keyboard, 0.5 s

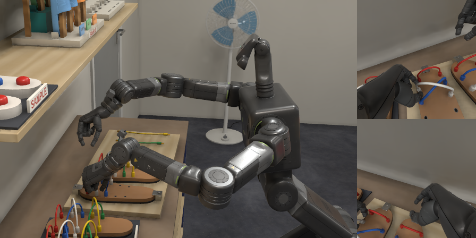R -301 760 1667, -5 88 -47, -99 0 10, 10, tips 15 29 124, 15 65 125, 6 44 75, -10 40 66, -22 39 59. L -248 846 1493, -1 94 34, 100 0 4, 10, tips 15 -29 124, 15 -65 125, 6 -43 74, -10 -41 66, -21 -39 59. Base. Camera 911, 1 37 93, 100 -3 0

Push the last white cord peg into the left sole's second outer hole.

R> d8 w30 i6 q8 j5 L> d14 r37 s13 i1 e1 z3
